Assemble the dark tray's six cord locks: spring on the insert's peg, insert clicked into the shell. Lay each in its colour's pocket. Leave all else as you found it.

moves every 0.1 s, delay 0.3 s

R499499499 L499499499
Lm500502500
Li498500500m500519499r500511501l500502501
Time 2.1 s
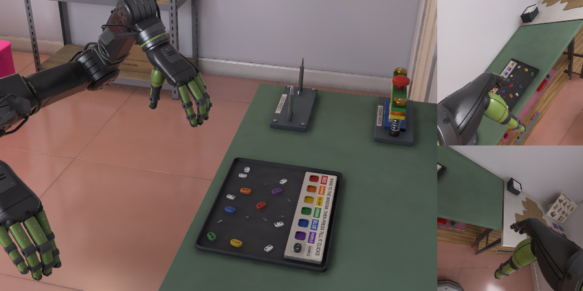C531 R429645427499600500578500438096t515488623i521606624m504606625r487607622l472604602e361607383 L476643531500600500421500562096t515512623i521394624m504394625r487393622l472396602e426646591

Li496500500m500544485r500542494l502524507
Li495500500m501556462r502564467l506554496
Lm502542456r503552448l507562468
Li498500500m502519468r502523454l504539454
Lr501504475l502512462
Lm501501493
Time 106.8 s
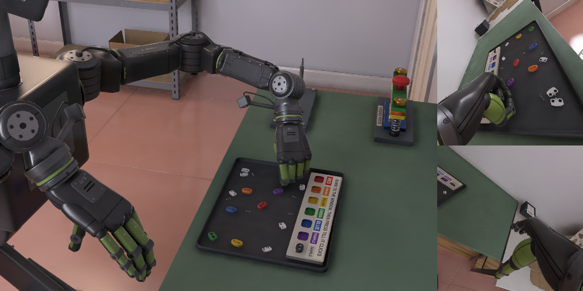C531 R461643421500600500594500466096t515488623i521606624m504606625r487607622l472604602e385627384 L536694541500600497494503600000t517460606i519447608m507456569r490459561l478460555e482645616

Lt500503500i499495500m500500502r500500502l500500502
Lr500501503
Lt501500500
Lm500500502r500500502l500500502
Lr500500502
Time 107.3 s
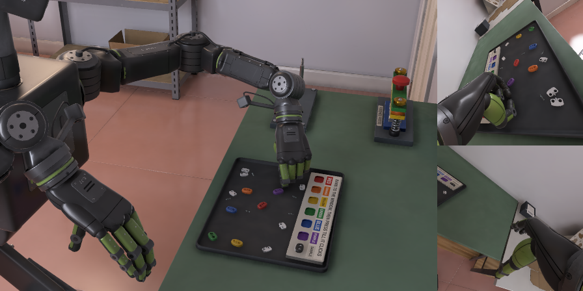C531 R461643421500600500594500466096t515488623i521606624m504606625r487607622l472604602e385627384 L536694541500600497494503600001t517464606i518441608m507456570r490459563l478460557e482645616

Lm499500502
Lm499500502l501501502
hold
Lm500500502
hold
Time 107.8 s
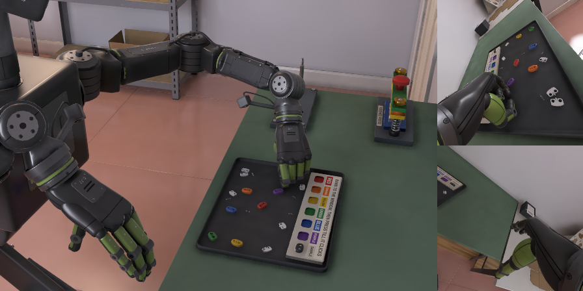C531 R461643421500600500594500466096t515488623i521606624m504606625r487607622l472604602e385627384 L536694541500600497494503600001t518464606i518441608m506456573r490460565l478460559e482645616

hold
hold
L499497500
L499495500
L499492500
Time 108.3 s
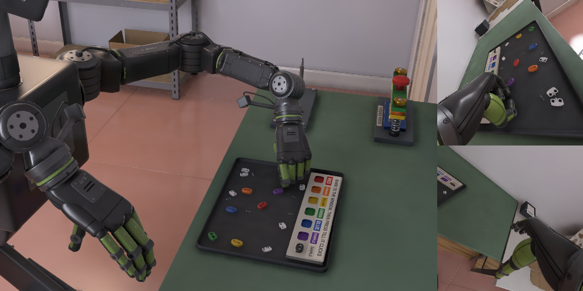C531 R461643421500600500594500466096t515488623i521606624m504606625r487607622l472604602e385627384 L536694541500600497494503600001t518464606i518440608m506456574r490460566l479461560e482645616

L500491501
L505493502
L510497503
L508499502
hold
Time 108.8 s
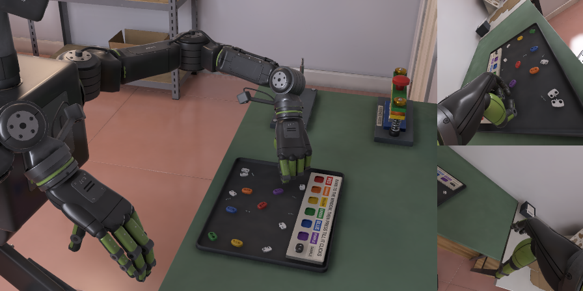C531 R461643421500600500594500466096t515488623i521606624m504606625r487607622l472604602e385627384 L537691541500600497494503600001t518464606i518440608m506456574r490460566l479461560e483645615

hold
Li500501499
Lt500498499i501503498m500500499l500500499
Lt500498500i500503500m500500501
Lt500498499i500503499m500500499
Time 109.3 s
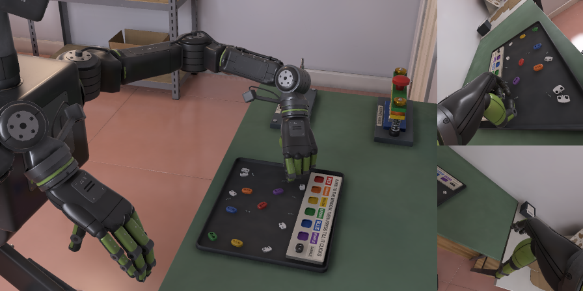C531 R461643421500600500594500466096t515488623i521606624m504606625r487607622l472604602e385627384 L539691542500600497494503600001t518464606i518441608m506456574r490460566l479461560e483645614

Lt501495497i501505497m500500497r500500497l500500497
Lt500500501i500501500m500500501r500500501l500500501
Lt500500499i500502500m500500501r499500500l500500501
Lt499502502i499498502m500500502r500500502
Lr500500501
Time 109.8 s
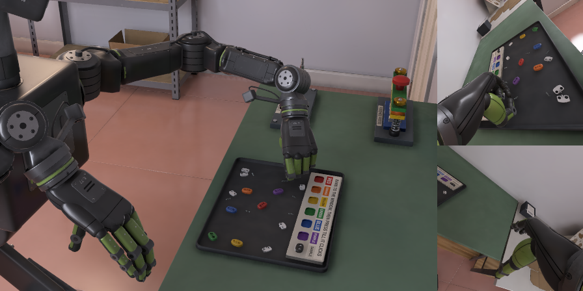C531 R461643421500600500594500466096t515488623i521606624m504606625r487607622l472604602e385627384 L539691542500600497494503600000t518460605i519446606m506457572r491460564l479461558e483645614

Lt500501501
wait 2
L494502498500505500500
L489505496500509500500
L491505496500507500500
L496504498
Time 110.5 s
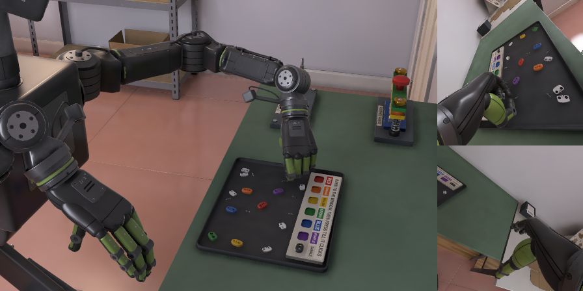C531 R461643421500600500594500466096t515488623i521606624m504606625r487607622l472604602e385627384 L539691542500600497495503600000t518463606i519444608m506457574r490460566l479461559e484645614

L499503500
L500502500
L500501500
L499500500
hold
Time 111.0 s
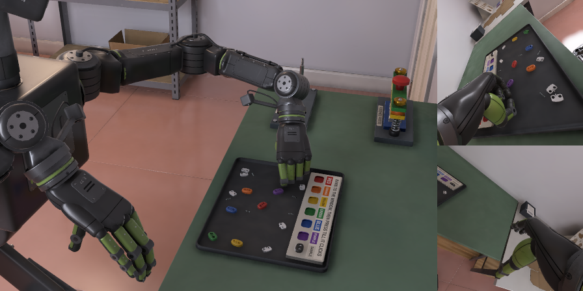C531 R461643421500600500594500466096t515488623i521606624m504606625r487607622l472604602e385627384 L537694541500600497503503600000t518463606i519444608m506457574r490460566l479461559e484646614

hold
hold
Lt500495500i501505500
hold
hold
Lt500500499i500501499
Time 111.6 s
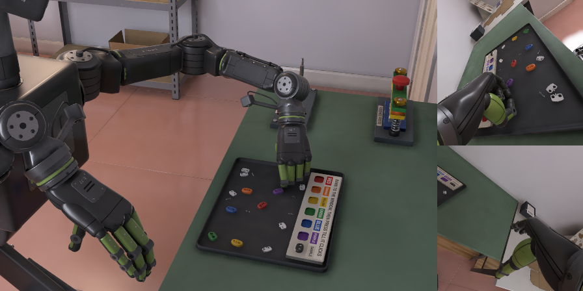C531 R461643421500600500594500466096t515488623i521606624m504606625r487607622l472604602e385627384 L537694541500600497503503600000t518462606i519444608m506457574r490460566l479461559e484646614

Lt500498498i500502498m500500498r500500498l500500498
Li500503498m500500497r500500497
Lm500500497l500500497
Lm500500497r500500497
L499498500m500500497l500499498
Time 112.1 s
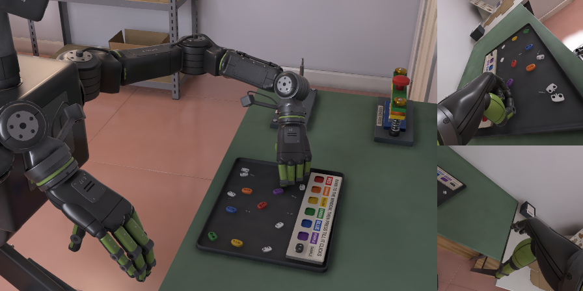C531 R461643421500600500594500466096t515488623i521606624m504606625r487607622l472604602e385627384 L537694541500600497503503600000t517460606i519447608m506457572r490460565l479461558e484646614

L499497500r500499498
L500494500
L500490500
L499490500
L499494500
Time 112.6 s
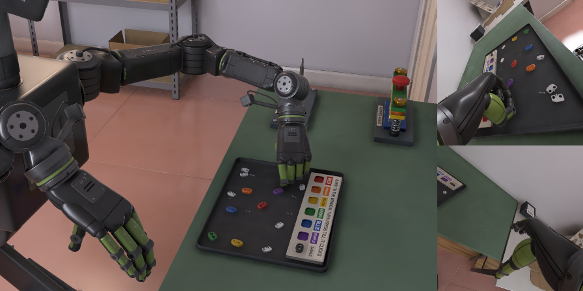C531 R461643421500600500594500466096t515488623i521606624m504606625r487607622l472604602e385627384 L537693541500600497503503600000t517460606i519447608m506456569r490459561l478460555e484646614

hold
hold
L510499493500500505500
L518499488500499509500e519499472
L513499490e515496479
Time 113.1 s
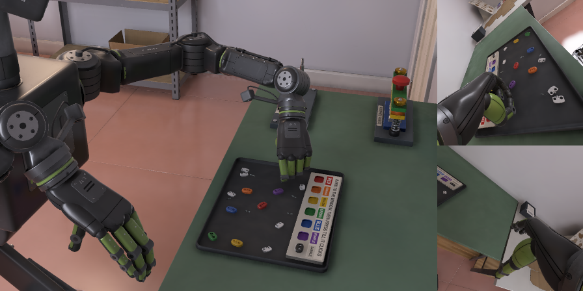C531 R461643421500600500594500466096t515488623i521606624m504606625r487607622l472604602e385627384 L537691541500600497503503600000t517460606i519447608m506456569r490459561l478460555e484645614

L504499496e505498493
L499499500500500500500
hold
hold
hold
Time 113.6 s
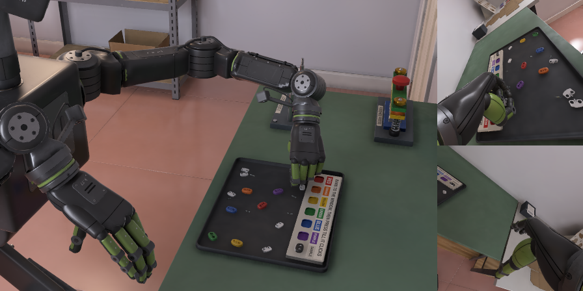C531 R461643421500600500594500466096t515488623i521606624m504606625r487607622l472604602e385626384 L541691537491600497502503600000t517460606i519447608m506456569r490459561l478460555e489645606

hold
hold
L499502497500499500500
L498504494500497500500
L498505496
L499505499
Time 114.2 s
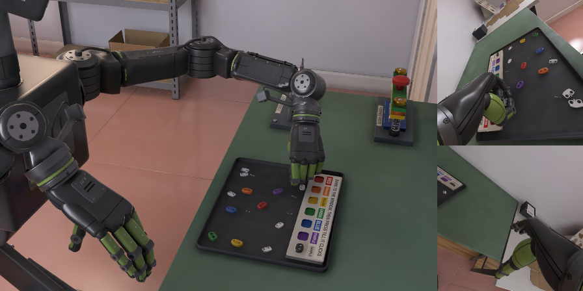C531 R461643421500600500594500466096t515488623i521606624m504606625r487607622l472604602e385626384 L541691537491600497502504600000t517460606i519447608m506456569r490459561l478460555e489645605

L500504501
L500502500
L500500500
L501499500
L501499500
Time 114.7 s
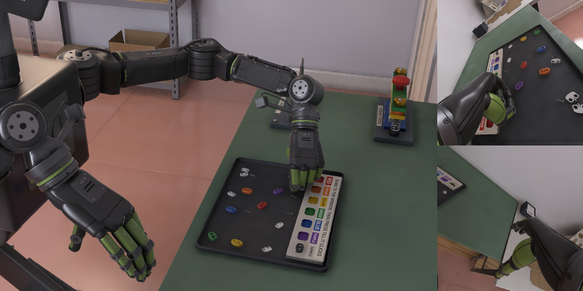C531 R461643421500600500594500466096t515488623i521606624m504606625r487607622l472604602e385626384 L541694535491600497499503600000t517460606i519447608m506456569r490459561l478460555e489646605

L501499500
hold
hold
hold
hold
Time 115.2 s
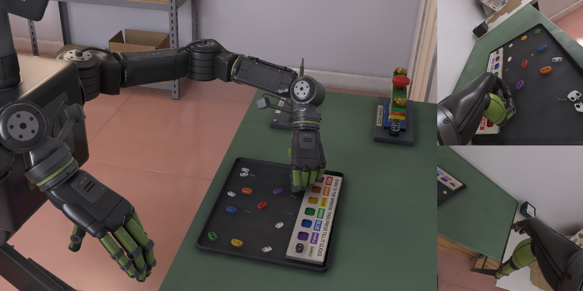C531 R461643421500600500594500466096t515488623i521606624m504606625r487607622l472604602e385626384 L542694535491600496499503600000t517460606i519447608m506456569r490459561l478460555e490646605

hold
L500499501
hold
L501499500
hold
L501499500
hold
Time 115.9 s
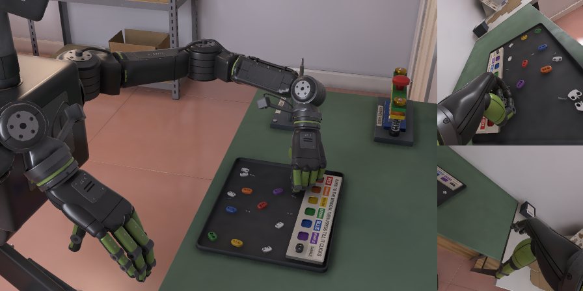C531 R461643421500600500594500466096t515488623i521606624m504606625r487607622l472604602e385626384 L542694535491600497499503600000t517460606i519447608m506456569r490459561l478460555e490646604

L501498500
hold
hold
hold
L498499501
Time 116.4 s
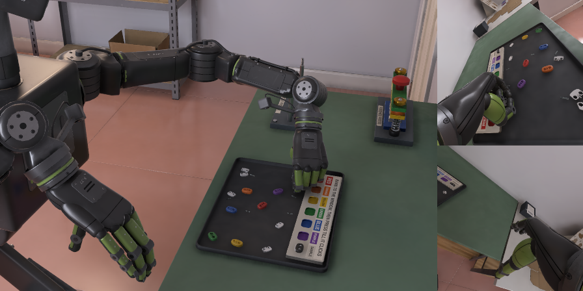C531 R461643421500600500594500466096t515488623i521606624m504606625r487607622l472604602e385626384 L543694535491600496499503600000t517460606i519447608m506456569r490459561l478460555e490646604

L497499501
L496499501
L496499500500499500500
L498499498500494500500
L499499497500490500500
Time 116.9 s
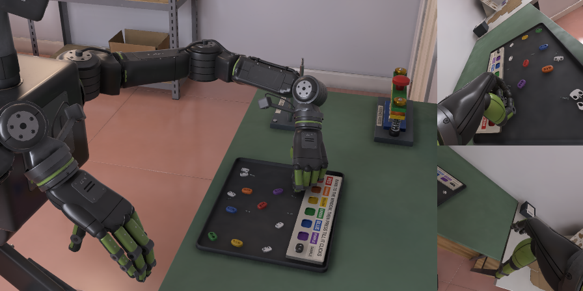C531 R461643421500600500594500466096t515488623i521606624m504606625r487607622l472604602e385626384 L543694535491600496499503600000t517460606i519447608m506456569r490459561l478460555e490646604

L499499498500493500500
L500499500500497500500
hold
L501499500
hold
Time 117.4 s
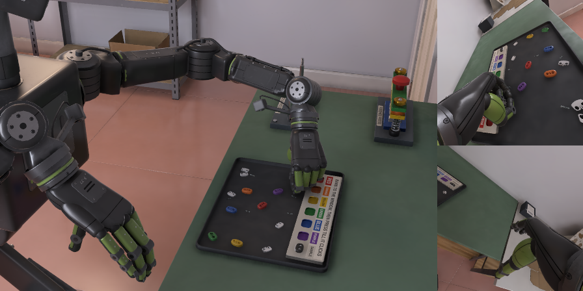C531 R461643421500600500594500466096t515488623i521606624m504606625r487607622l472604602e385626384 L542694534491600496489503599000t517460606i519447608m506456569r490459561l478460555e489646606

hold
hold
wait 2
L500499501
hold
L500499500
